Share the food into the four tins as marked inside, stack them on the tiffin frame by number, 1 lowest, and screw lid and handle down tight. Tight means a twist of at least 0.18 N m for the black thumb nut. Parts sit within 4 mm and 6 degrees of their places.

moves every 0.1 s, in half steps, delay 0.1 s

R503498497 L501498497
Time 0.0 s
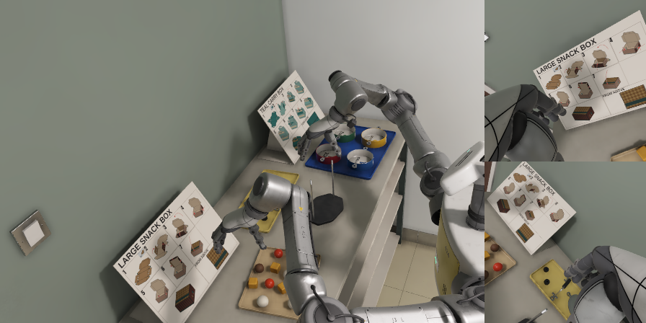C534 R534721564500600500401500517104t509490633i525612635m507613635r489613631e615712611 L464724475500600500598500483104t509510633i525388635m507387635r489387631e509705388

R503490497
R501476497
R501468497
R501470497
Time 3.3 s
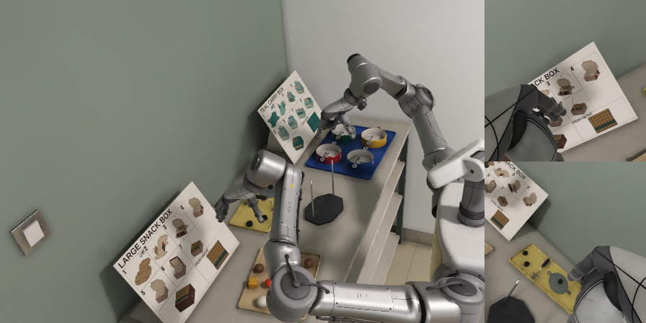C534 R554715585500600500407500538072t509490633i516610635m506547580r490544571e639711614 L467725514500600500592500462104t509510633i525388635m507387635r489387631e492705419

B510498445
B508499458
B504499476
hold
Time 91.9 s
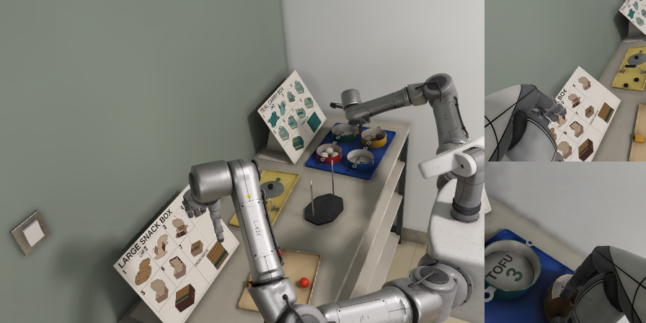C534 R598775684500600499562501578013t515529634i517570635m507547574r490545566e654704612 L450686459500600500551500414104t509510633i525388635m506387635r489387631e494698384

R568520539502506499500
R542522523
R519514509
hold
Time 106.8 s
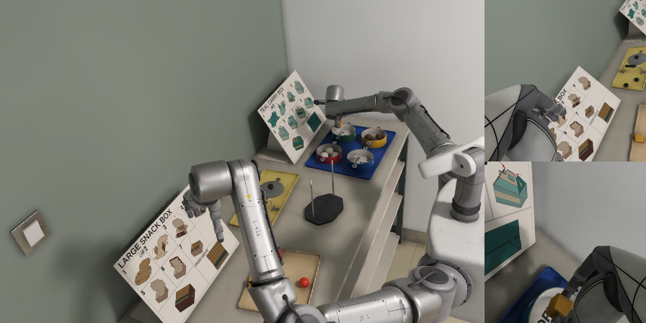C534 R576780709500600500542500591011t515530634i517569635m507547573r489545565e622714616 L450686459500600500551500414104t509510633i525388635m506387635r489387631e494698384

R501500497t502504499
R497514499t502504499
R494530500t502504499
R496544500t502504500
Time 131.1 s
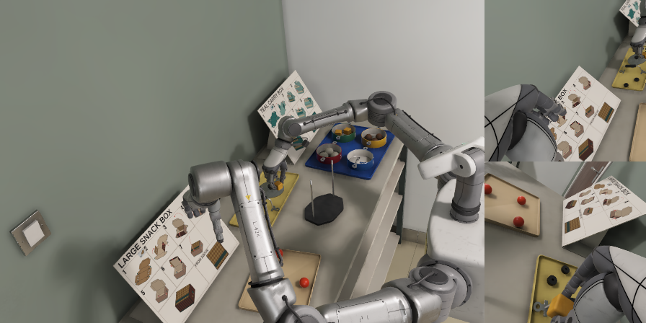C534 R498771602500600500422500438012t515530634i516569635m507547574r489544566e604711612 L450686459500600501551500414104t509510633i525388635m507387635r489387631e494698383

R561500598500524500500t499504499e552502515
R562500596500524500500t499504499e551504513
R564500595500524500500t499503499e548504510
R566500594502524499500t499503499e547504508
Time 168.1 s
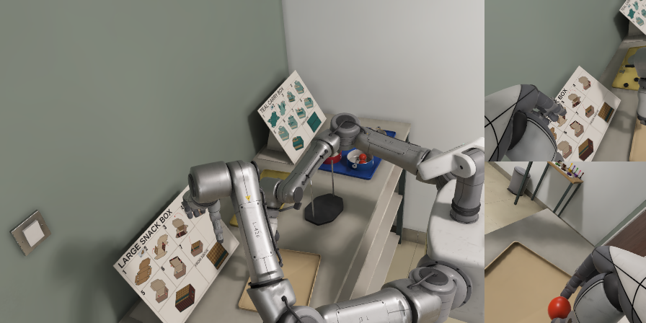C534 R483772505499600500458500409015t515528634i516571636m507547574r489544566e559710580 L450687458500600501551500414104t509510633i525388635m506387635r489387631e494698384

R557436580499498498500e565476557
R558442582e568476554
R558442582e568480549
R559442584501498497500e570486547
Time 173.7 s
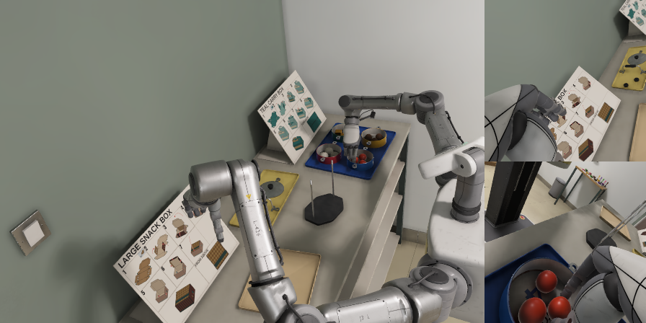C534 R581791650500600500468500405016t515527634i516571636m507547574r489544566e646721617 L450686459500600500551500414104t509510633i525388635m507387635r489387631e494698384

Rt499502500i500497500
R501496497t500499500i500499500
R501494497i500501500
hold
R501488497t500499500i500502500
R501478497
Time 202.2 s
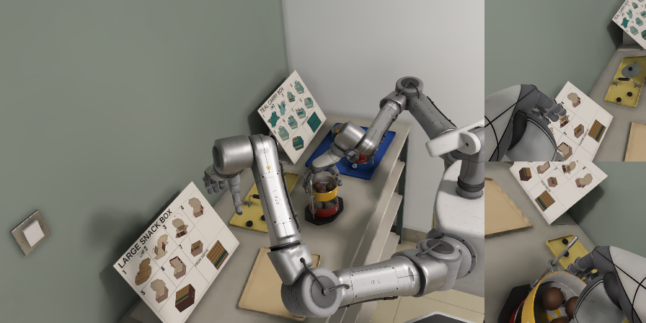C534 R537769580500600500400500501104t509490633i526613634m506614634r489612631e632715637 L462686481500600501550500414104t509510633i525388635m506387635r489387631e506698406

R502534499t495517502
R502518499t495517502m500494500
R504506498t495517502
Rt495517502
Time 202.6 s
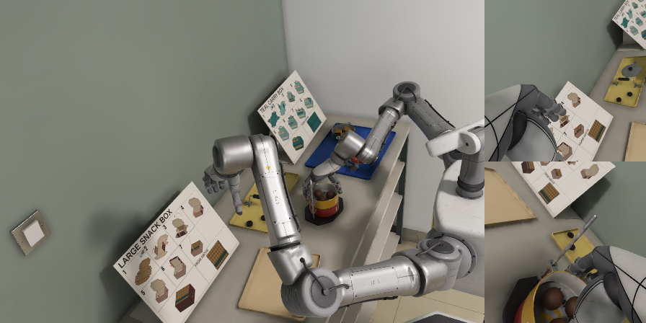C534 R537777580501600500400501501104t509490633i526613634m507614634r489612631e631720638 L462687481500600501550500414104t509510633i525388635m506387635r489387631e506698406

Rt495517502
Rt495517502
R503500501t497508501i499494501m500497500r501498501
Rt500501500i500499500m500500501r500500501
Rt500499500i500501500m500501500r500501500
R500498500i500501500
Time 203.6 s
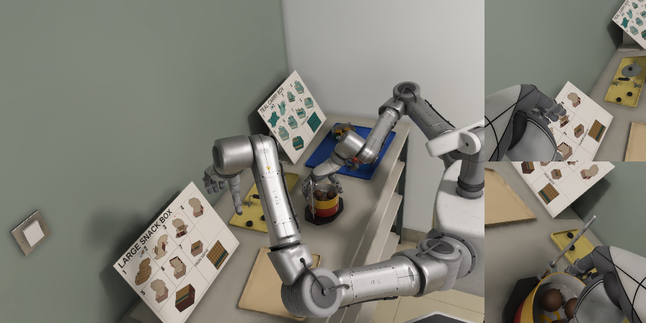C534 R537777580500600500400500501104t508487632i526614634m507617632r489614631e631718638 L462687481500600501550500414104t509510633i525388635m506387635r489387631e506698406

R503434501i499510492m500507496
R502418499t500496497i499506497m500503498
R501404497i500502501m500500501
R502394499t500502500i500498502m500498501e509438485
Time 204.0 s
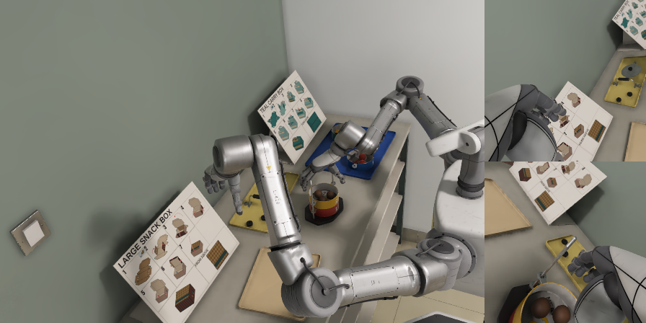C534 R537765580500600500400500501104t508479627i525624627m507624628r489622626e632712637 L462686481500600500550500414104t509510633i525388635m506387635r489387631e506698406

R507398517m500498501
R518416542501498502500
R528448573500496500500m500499501
R537482593500496500500
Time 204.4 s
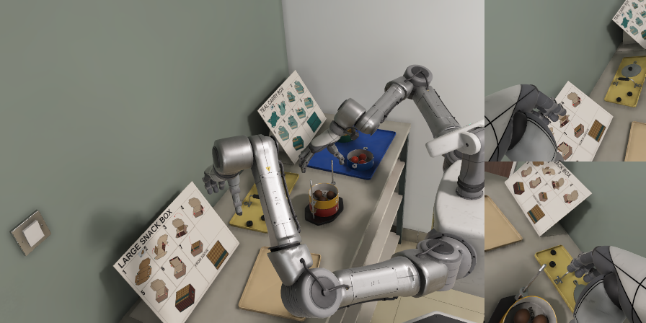C534 R539743585500600500400500500104t508481627i525622629m507622629r489622626e642701634 L462687481500600501550500414104t509510633i525388635m506387635r489387631e506698406

R538508601500496500500
R539522603500496500500
R538528601500496500500
R539530599502496499500
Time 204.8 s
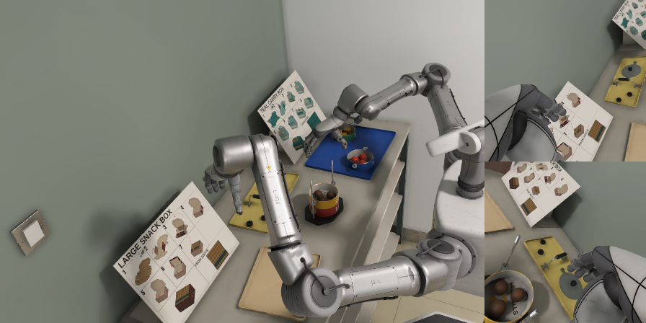C534 R546745606500600500400500496104t508481627i525622629m507621630r489622626e658704635 L462686481500600501550500414104t509510633i525388635m506387635r489387631e506698406

R539530599502494499500e549504492
R539530599
R537530599501496502500
R537530599500494500500
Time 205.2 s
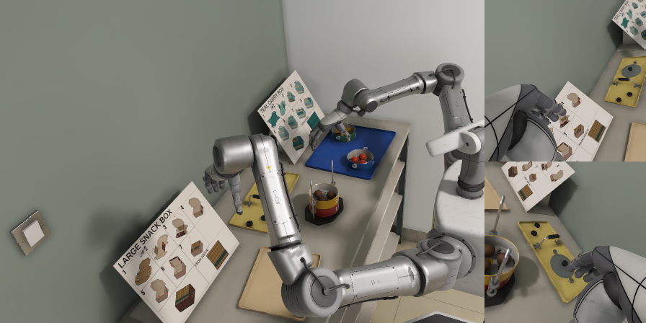C534 R554752627500600500400500493104t508481627i525622629m507621630r489622626e669705633 L462686481500600501550500414104t509510633i525388635m506387635r489387631e506698406

R537530599502494499500
R539530599502494499500
R539530599502494499500
R539528599502494499500
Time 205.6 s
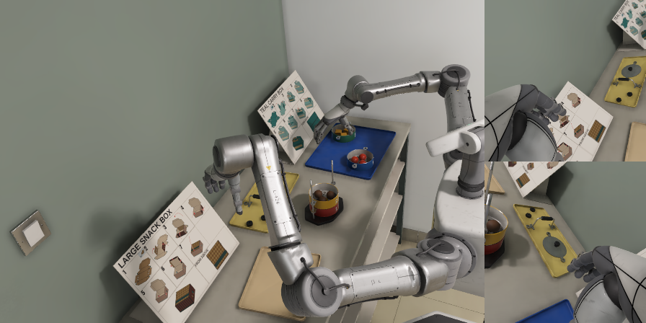C534 R562759649500600499401500488104t508481627i525622629m507621630r489622626e672707633 L462686481500600500550500414104t509510633i525388635m506387635r489387631e506698406

R537528597502494499500
R537530597502496499500
R537530599502496499500e474516511
R539530599502494499500e466516512
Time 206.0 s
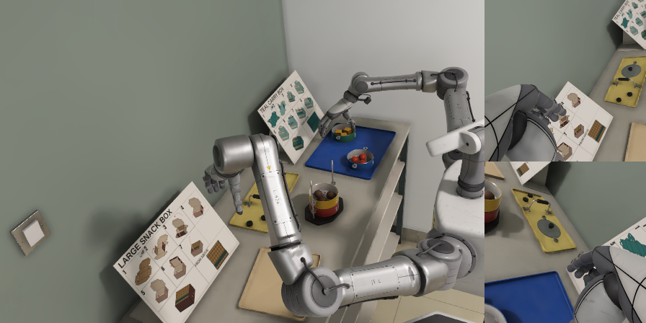C534 R569766670500600500401500484104t508481627i525622629m507621630r489622626e669710634 L462686481500600500550500414104t509510633i525388635m506387635r489387631e506698406

R537530597e457522516
R536532596502496499500e451530516
R535534594502496499500e439536519
R536540591502496499500e429540517
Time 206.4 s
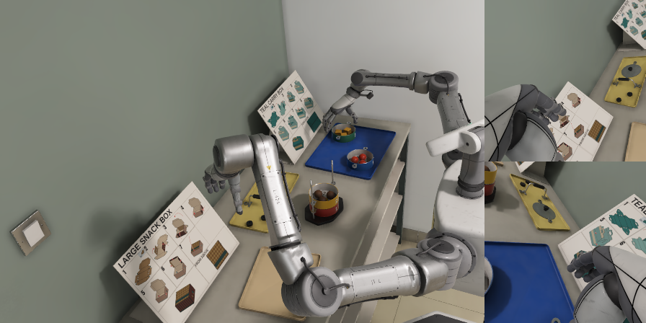C534 R576772688500600499402500481104t508481627i525622629m507621630r489622626e663714636 L462686481500600500550500414104t509510633i525388635m506387635r489387631e506698406

R528540573
R519538546502498499500
R511526521
R505510507
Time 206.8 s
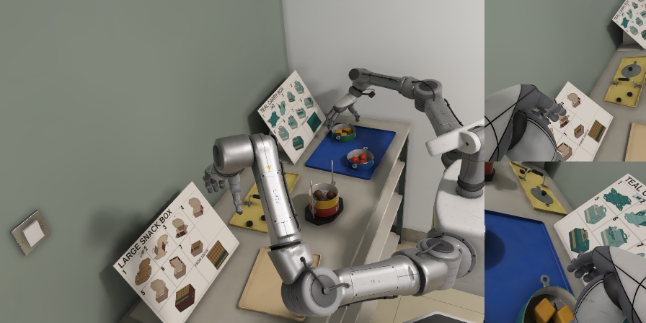C534 R581781704500600499402499479104t508481627i525622629m507621630r489622626e651722639 L462686482500600500550500414104t509510633i525388635m507387635r489387631e506698406

hold
hold
hold
hold
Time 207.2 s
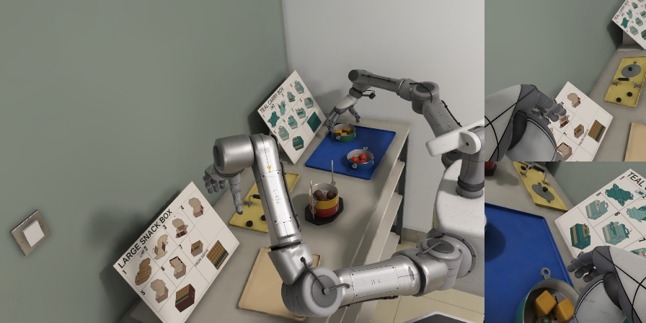C534 R582782705500600500402500478104t508481627i525622629m507621630r489622626e649723639 L462686481500600500550500414104t509510633i525388635m506387635r489387631e506698406

hold
R498496494
hold
R500496496
hold
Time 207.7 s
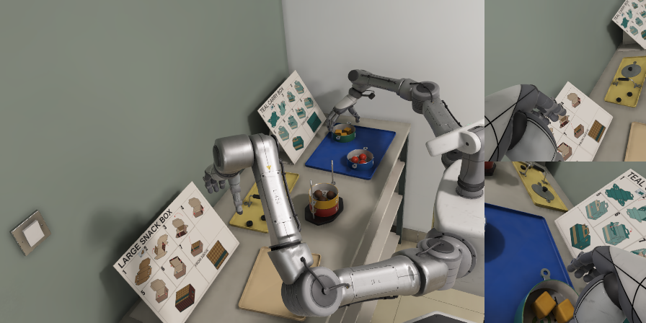C534 R582782705500600500402500478104t508481627i525622629m507621630r489622626e649723639 L462686481500600500550500414104t509510633i525388635m506387635r489387631e506698406

hold
R502504495500502500500
R504514494500506500500
R504524494
R503528497
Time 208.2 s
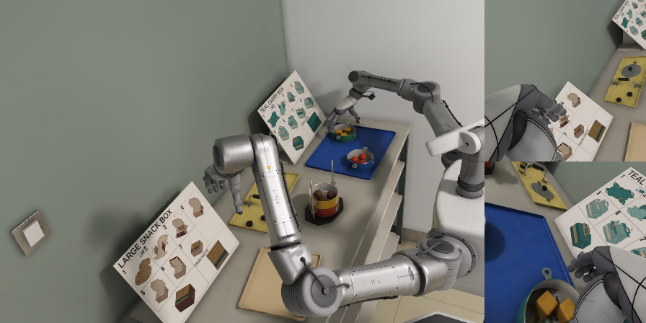C534 R582784704500600500402500480104t508481627i525622629m507621630r489622626e651723639 L462686481500600500550500414104t509510633i525388635m506387635r489387631e506698406

R501524497
R501516497
R500506496
hold
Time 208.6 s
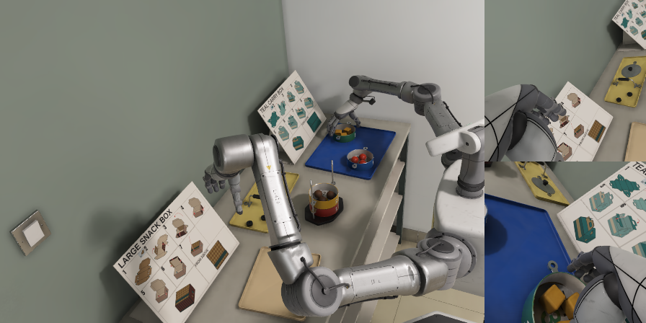C534 R582789704500600500402500481104t508481627i525622629m507621630r489622626e651725639 L462686482500600500550500414104t509510633i525388635m506387635r489387631e506698406

R501498497
hold
Rt500502501i500499501m500499501r500499501
Rt500505503i500495503m500495503r500495503
R501498497t501508505i500492505m500492505r500492505
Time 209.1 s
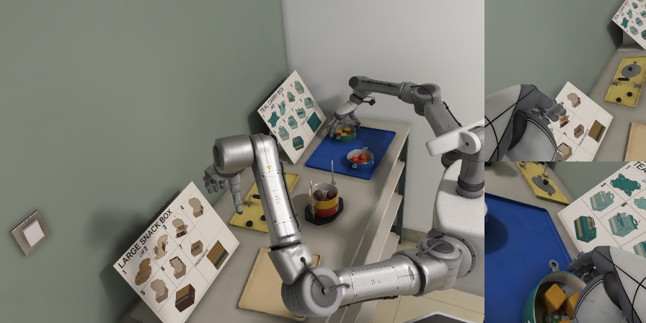C534 R582789704500600500402500481104t508482628i525621630m507621631r489621627e651726639 L462686481500600500550500414104t509510633i525388635m506387635r489387631e506698406

R501500497t501510505i500490505m500489504r500490504
Rt501509503i500494503m500495502r500495502
R501500497t500499500i500499500m500502499r500496501
Rt500505500i499496501m500498500r500496500
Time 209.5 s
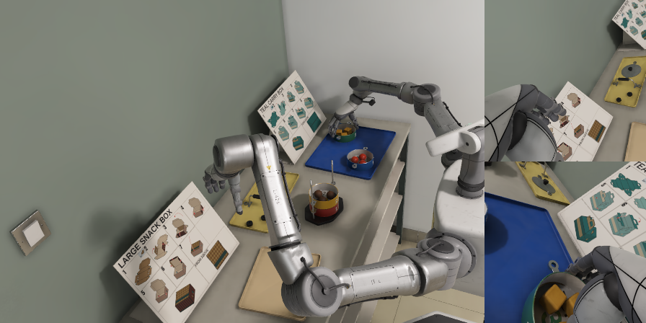C534 R582790704500600500402500481104t509488632i525614634m507614635r489613631e651726639 L462686481500600500550500414104t509510633i525388635m506387635r489387631e506698406

Rt500513502i499490503m500494501
Rt500508502i500495502m500496501r500499500
Rt500507502i500498501m500499501r500499500
Rt500508502i500498501
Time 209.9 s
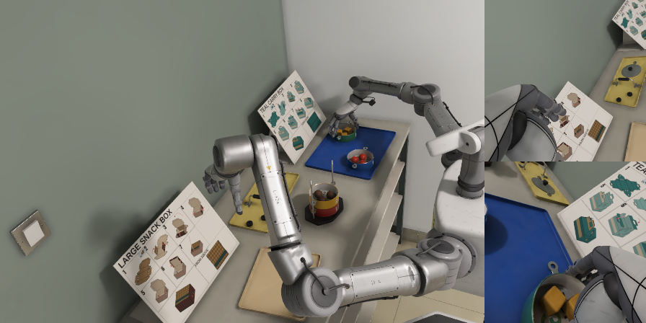C534 R582790704499600500402499481104t509488632i525613635m507613635r489611631e651726640 L462686481500600500550500414104t509510633i525388635m506387635r489387631e506698406

Rt500510502i499497501m500499500
R501502497t500512503i499493502m500496501r500497501
Rt500512502m500495500
Rt500513503i499492503m500494501
Rt500515503
Rt500515503i499491503m500494501
R501502497t500518503
R501498497t500519503i499490503
R501478497t500520503m500494501
R500454494t500520503i499489503m500493501
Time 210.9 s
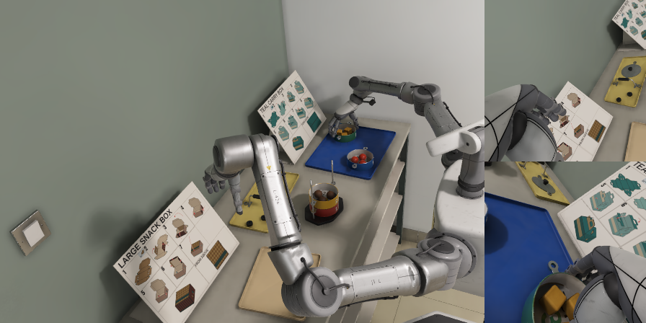C534 R582789704500600500402500481104t509489632i525613635m507613635r489611631e651725639 L462686481500600500550500414104t509510633i525388635m506387635r489387631e506698406

R494424476t499520503m500492501
R485406454501502502500t499520503r501496501e537450489
R477410429501504502500t499520502i499488503e548446486
R471424415500504500500t499520503e548454484
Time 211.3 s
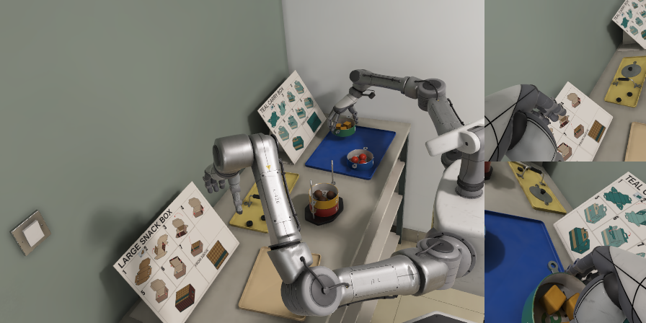C534 R581777700500600500402500482104t509489632i525613635m507613635r489611631e656719638 L462686482500600500550500414104t509510633i525388635m507387635r489387631e506698406

R467438405t499520502
R463446403500504500500t499519502
R463450401t499519502
R464452398498504501500t499518502
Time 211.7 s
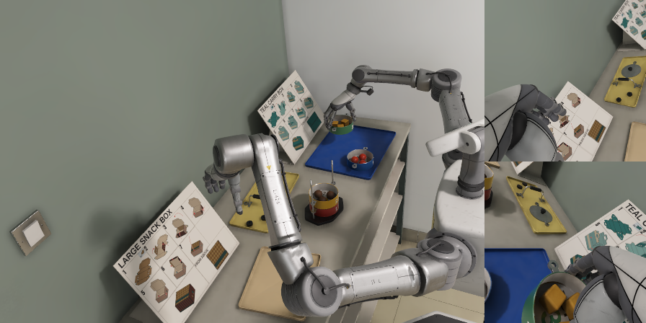C534 R573762679501600501401501485104t509491633i525613634m507614635r489612631e669709634 L462686482500600500550500414104t509510633i525388635m506387635r489387631e506698406

R464452398498504501500t499518503m500490501
R464454398499504503500t499518503
R464454398499504503500t499518502
R464454398498504501500t499520503m500492501
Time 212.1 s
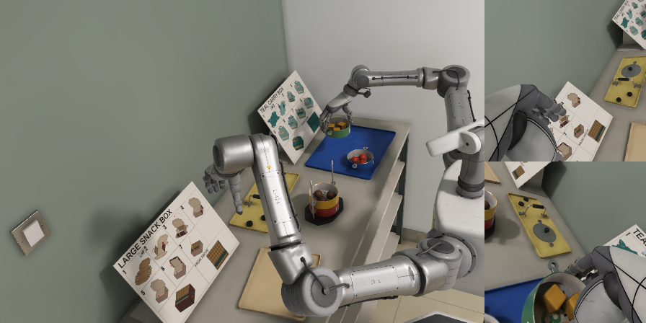C534 R565753658500600501401500488104t509489632i525612635m507613635r489611631e672706632 L462686481500600500550500414104t509510633i525388635m506387635r489387631e506698406

R464452398t499520503i498490503e485484500
R464452400500504500500t499520503
R464452400t499520503i498489503
R464454400498504501500t499520502
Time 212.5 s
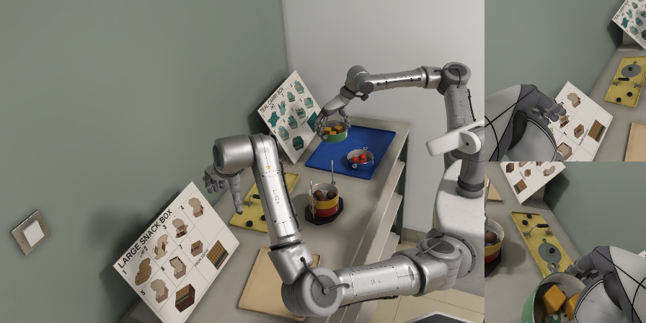C534 R557744637500600501400500491104t509490632i525613635m507613636r489611631e669703632 L462686481500600500550500414104t509510633i525388635m506387635r489387631e506698406

R464456398498504501500t499520502
R464460398498504501500t499520502
R462468394500504500500t498518502i498487503m500491500e443482504
R461478393t498518503i498486504e436482503
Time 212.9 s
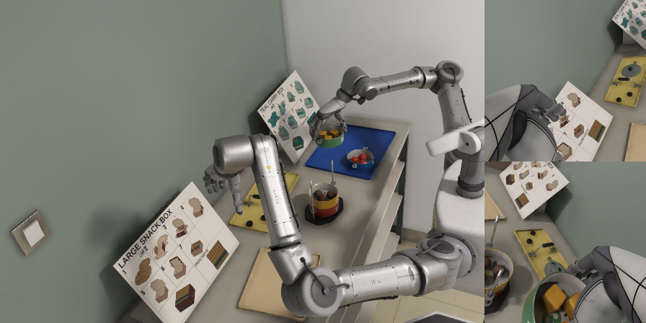C534 R550736616500600500400500494104t509491633i525614634m507615635r489612631e659700633 L462686481500600500550500414104t509510633i525388635m506387635r489387631e506698406

R463486392500502500500t498518503m500490501r501494501e429484502
R461494393498504501500t498519502e425488501
R461500393t499521503i499489503m500493501r501496501e417488498
R464510398498502501500t499521503e415492494
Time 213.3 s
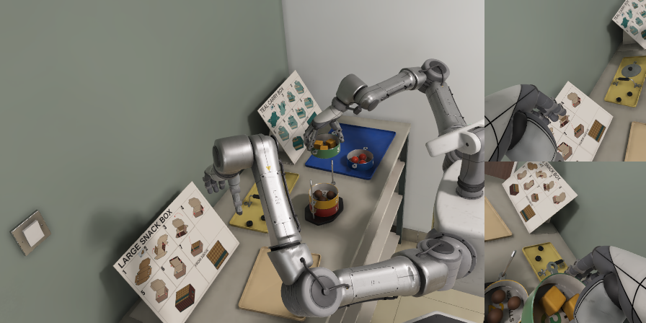C534 R541734594500600500400500497104t509489632i525612635m507612635r489610631e644697633 L462686481500600500550500414104t509510633i525388635m506387635r489387631e506698406

R474524422t499521503
R486538452501502502500t499521503i498489503r501497501
R496542480t499521503
R502540495t499521503
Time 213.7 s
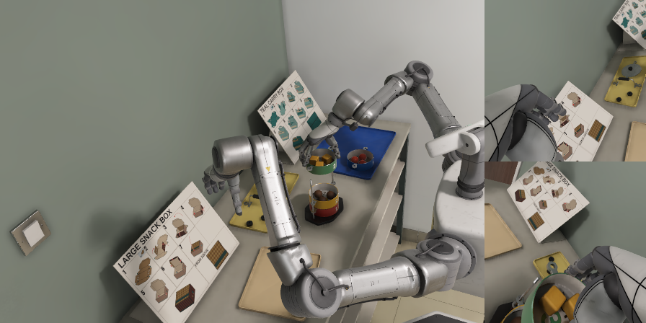C534 R536740579500600501400500498104t509489632i525613635m507613635r489611632e634698633 L462687481500600501550500414104t509510633i525388635m507387635r489387631e506698406

R503522501t499521503r501498500
Rt499521503
Rt499521503
Rt499521503r501497501
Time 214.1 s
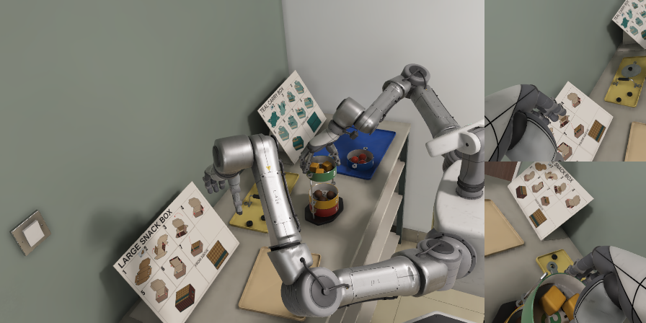C534 R536744579500600501400500498104t509489632i525613635m507613635r489611631e634700633 L462686481500600500550500414104t509510633i525388635m506387635r489387631e506698406

Rt499521503
Rt499521503
R505498502t499521503
R505500502t499521503r501498500
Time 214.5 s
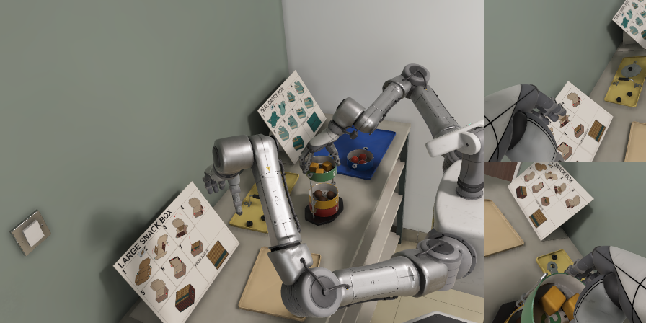C534 R536744579500600500400500498104t509489632i525613635m507613635r489611632e634700633 L462687481500600501550500414104t509510633i525388635m507387635r489387631e506698406

Rt499521503
Rt499521503
Rt499521503r501497501
Rt499521503
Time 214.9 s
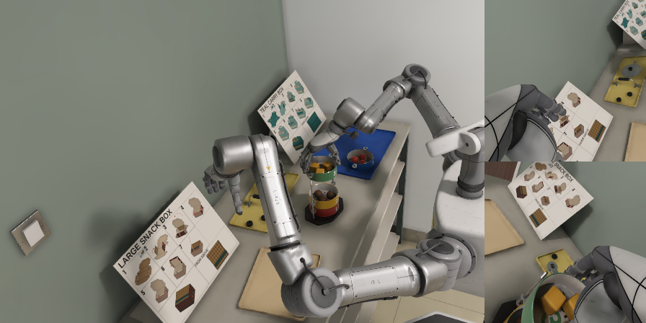C534 R536744580500600500400500498104t509489632i525613635m507613635r489611631e634700633 L462687481500600500550500414104t509510633i525388635m507387635r489387631e506698406

R502502499t499521503
R504512498t499521503r501498500
R504520498500502500500t499521503
R502520499t499521503
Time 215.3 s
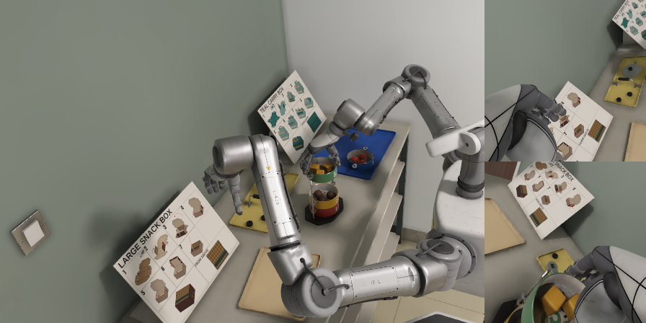C534 R536747579500600500400500499104t509489632i525613635m507613635r489611632e634701634 L462687481500600501550500414104t509510633i525388635m507387635r489387631e506698406

R502518499t499521503r501497501
R504514498t499521503
R504510498t499521503
Rt499522503r501498500
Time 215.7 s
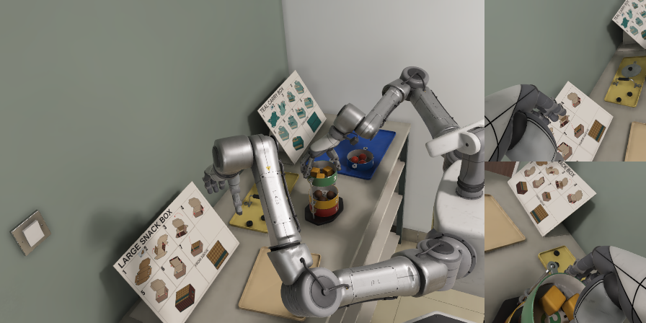C534 R536750579500600500400500499104t509489632i525613635m507613635r489611632e633703634 L462687481500600500550500414104t509510633i525388635m506387635r489387631e506698406

Rt499522503
Rt499522503
Rt499521503
R502506499t499521503r500497501
R502522499t499521503
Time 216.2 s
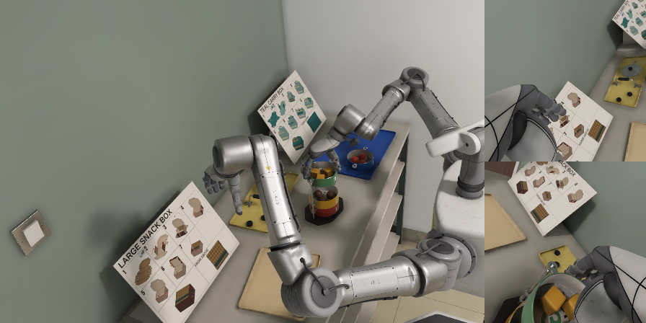C534 R536751579500600500400500499104t509489632i525613635m507613635r490611631e633704634 L462687481500600501550500414104t509510633i525388635m506387635r489387631e506698406

R502536499t499522503
R503544501t499522503r501498500
R503548501t499522503i498489503
R504546498t499522503e494524507
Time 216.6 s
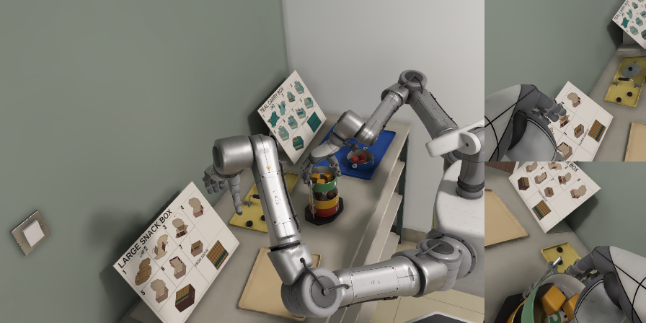C534 R536759580500600500400500499104t509489632i525613635m507613635r489611632e632709636 L462687481500600501550500414104t509510633i525388635m506387635r489387631e506698406

R504538498t499522503r501497501e493518503
R502526499t499522503
R502514499t499522503
Rt499522503r501498500
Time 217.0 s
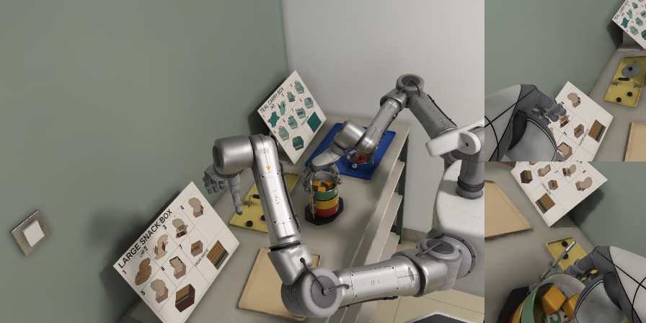C534 R536767579500600500400500499104t509489632i525613635m507613635r489611632e632712636 L462687481500600501550500414104t509510633i525388635m507387635r489387631e506698406

Rt499522503
Rt499522503
Rt499522503r501497501
R503500501t499511502i499495502m500497500r500499500
Rt500501500i500501500m500500501r499500500
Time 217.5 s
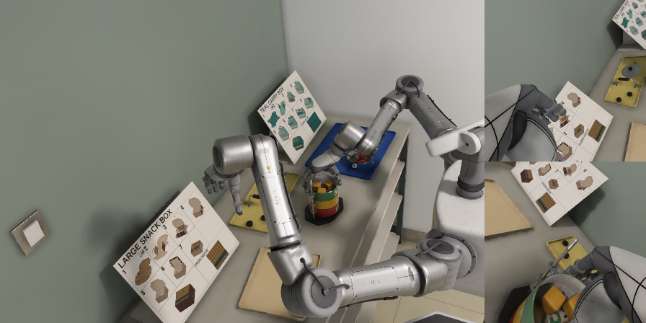C534 R536767579500600500400500499104t509489632i525613635m507613635r489612632e632712637 L462687481500600501550500414104t509510633i525388635m506387635r489387631e506698406

Rt500499500m500501500r500501500
R502498499i500501500m500500499
R502494499t500499500m500501498r501501500
R502488499i500502499r500502499
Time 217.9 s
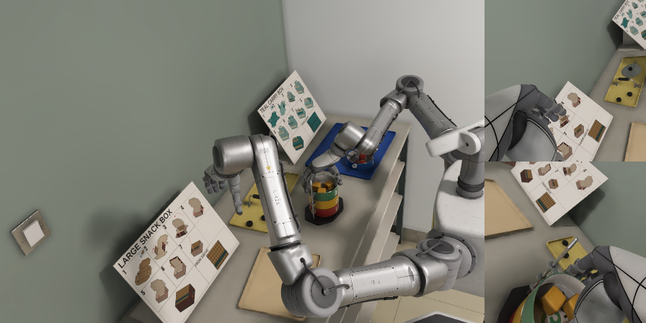C534 R537767579500600500400500499104t508486632i525615634m507614635r489613632e632712637 L462687481500600501550500414104t509510633i525388635m507387635r489387631e506698406

R502474499t500496498i500505497m500505497r500505497
R502456499t499493496i500508495m500508496r500508495
R502434499t499492496m500507496r500508495
R502416499t500497498i500503498m500503498r499505497
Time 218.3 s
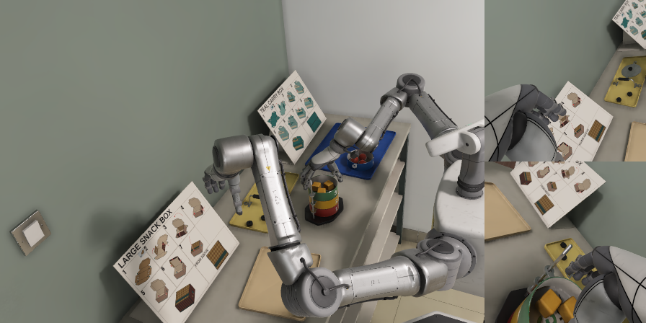C534 R536762579500600500400500499104t508483630i525619631m507619632r489618629e632709636 L462687481500600500550500414104t509510633i525388635m507387635r489387631e506698406

R512412512
R529420533499498498500
R548448558499496498500
R562484576500494500500i499499500e600496499
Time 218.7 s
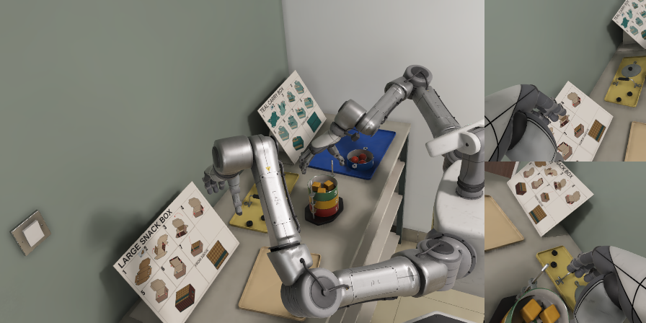C534 R540744584500600500400500498104t508480628i525622629m507622630r488623626e643700634 L462687481500600501550500414104t509510633i525388635m506387635r489387631e506698406

R569514586500492500500e610506497
R569528588500492500500
R568538584500492500500t500501500
R565542583500492500500
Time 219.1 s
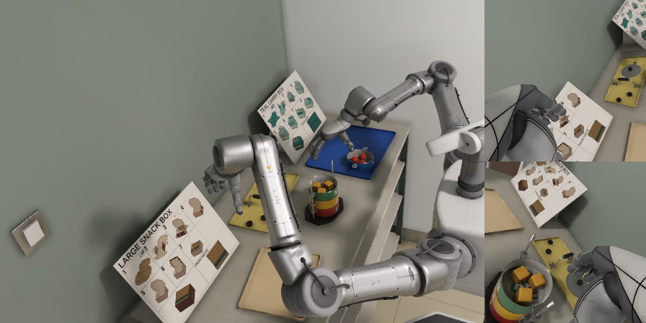C534 R552746599500600500400500493104t508480628i525621629m507622630r488623626e660701633 L462686481500600501550500414104t509510633i525388635m507387635r489387631e506698406

R565546581500494500500
R564548580500494500500
R564552580502492499500
R563552578501492497500
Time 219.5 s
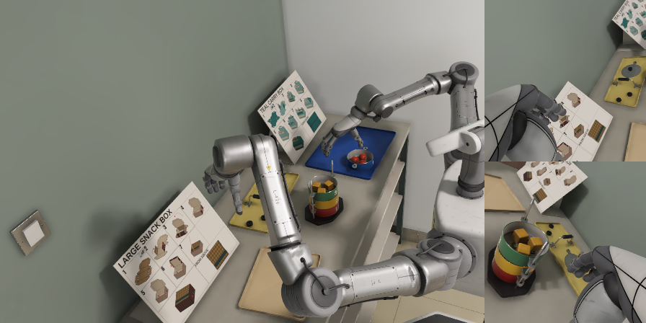C534 R565756617499600500401499488104t508481628i525621629m507622630r488623626e678704629 L462686481500600501550500414104t509510633i525388635m506387635r489387631e505698406

R562554576501492497500
R562556576502492499500
R560560575500494500500
R558562571500494500500
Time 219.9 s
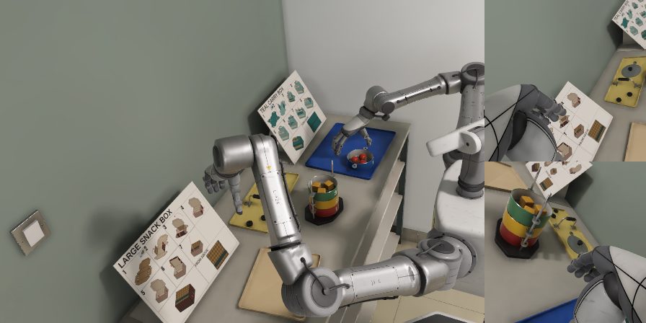C534 R578768633500600500402500482104t508481628i525621629m507622630r488623626e688704625 L462686481500600501550500414104t509510633i525388635m506387635r489387631e505698406

R546558557502494499500
R530548535
R515532515
R506514504
